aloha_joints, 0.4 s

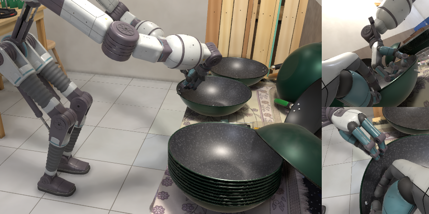R joints 92 15 -83 61 95 -75 -14, 689 63 644, -62 -19 -77, 29 85 -44, 1, tips 25 42 133, 27 74 136, 9 54 92. L joints 42 51 -41 96 -22 13 66, 699 195 656, 49 -46 -74, -54 51 -67, 0, tips 23 -54 151, 30 -72 153, 6 -73 154. Torso joints 394. Base. Camera 923 -1478 1347, -20 87 -46, 97 23 2
[0.732, 0.883, -0.712, 1.682, -0.381, 0.228, 1.154, 0.00, 0.023, -0.054, 0.151, 0.030, -0.072, 0.153, 0.006, -0.073, 0.154, 1.600, 0.254, -1.445, 1.067, 1.662, -1.310, -0.244, 0.01, 0.025, 0.042, 0.133, 0.027, 0.074, 0.136, 0.009, 0.054, 0.092, 0.394, 0.000, 0.000, 0.000]

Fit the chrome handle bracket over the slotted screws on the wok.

[0.734, 0.883, -0.712, 1.684, -0.381, 0.227, 1.154, 0.00, 0.025, -0.071, 0.144, 0.029, -0.057, 0.147, 0.007, -0.069, 0.152, 1.672, 0.300, -1.418, 1.100, 1.721, -1.372, -0.302, 0.01, 0.024, 0.042, 0.133, 0.027, 0.074, 0.136, 0.009, 0.054, 0.092, 0.394, 0.000, 0.000, 0.000]
